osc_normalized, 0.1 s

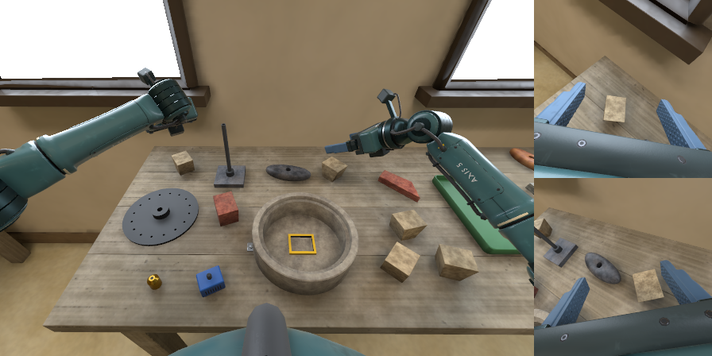R 651 -204 153, 62 53 -58, 63 -78 -5, 96. L 687 258 191, 69 37 -62, 49 -87 3, 96. Base. Head 0 42. Camera 113 0 511, 74 0 -67, 0 -100 0

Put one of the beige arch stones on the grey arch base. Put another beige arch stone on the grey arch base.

[0.053, -0.026, -0.089, -0.030, 0.015, 0.007, -0.75, 0.044, 0.018, -0.131, 0.008, 0.016, 0.023, -0.75, 0.000, 0.000, 0.000, 0.000, 0.000]
